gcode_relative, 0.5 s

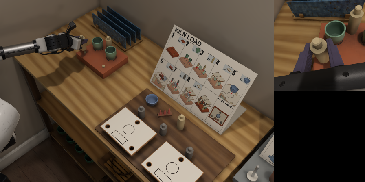R 897 122 129, 83 -2 -55, -3 -100 0, 29. Base. Camera -38 -662 1154, 57 30 -77, 45 -89 -1

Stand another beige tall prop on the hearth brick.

G91 G1 X5.6 Y0.3 Z-18.9 A0.0 B0.0 C0.0 S22.9
